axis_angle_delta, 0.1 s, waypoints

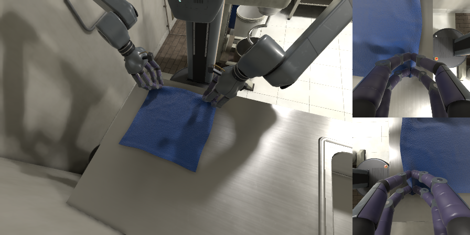R 547 -30 952, 1 42 -91, 100 -1 1, 0, tips 22 -6 177, 22 8 178, -22 12 177, -22 -8 177. L 548 219 953, 0 -43 -90, -100 1 -1, 0, tips 22 6 177, 22 -8 178, -22 -12 177, -22 9 177. Camera 926 269 1508, -39 -24 -89, -35 93 -10

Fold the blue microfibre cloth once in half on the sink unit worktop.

right position: -3.9 0.3 0.4; rotation: -0.03 0.97 0.26 0.4; gripper: 0.0; thumb: 0.0 1.1 -0.6; index: 0.0 -1.8 -0.9; middle: 0.0 -1.6 -0.7; ring: 0.0 1.7 -0.8
left position: -4.0 0.3 0.3; rotation: 0.05 0.94 -0.35 0.6; thumb: 0.0 -1.2 -0.6; index: 0.0 1.8 -0.9; middle: 0.0 1.5 -0.7; ring: 0.0 -1.6 -0.8
